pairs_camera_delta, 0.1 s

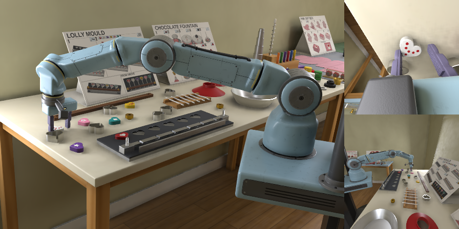R -382 43 1279, -13 91 39, 68 -20 70, 50. Base. Camera 1303, 7 -94 -34

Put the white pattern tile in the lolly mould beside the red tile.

position x=+0 y=+0 z=+0 rotation rx=+0.2 ry=+0.0 rz=+0.0 grip=-17 | base forward=+0 left=+0 turn_left=+0.0
